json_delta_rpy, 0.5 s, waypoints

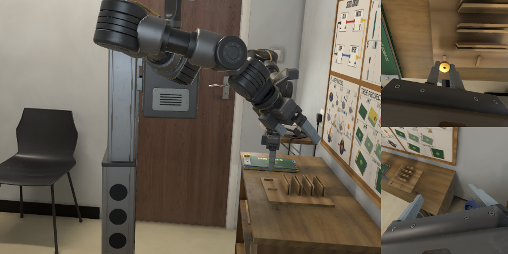R 343 -525 315, 71 25 -66, 38 -92 6, 110. L 450 6 74, 0 0 -100, -34 -94 0, 23. Base. Camera -36 -1546 544, 11 97 -21, 99 -10 5

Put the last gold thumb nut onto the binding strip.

{"right": {"position": {"x": 0.9, "y": 1.4, "z": -0.2}}, "left": {"position": {"x": -13.2, "y": 73.8, "z": 0.9}, "rotation": {"roll": 0.2, "pitch": 0.2, "yaw": 62.6}, "grip": 0.00}, "base": {"forward": 0.0, "left": 0.1, "turn_left": 0.1}}
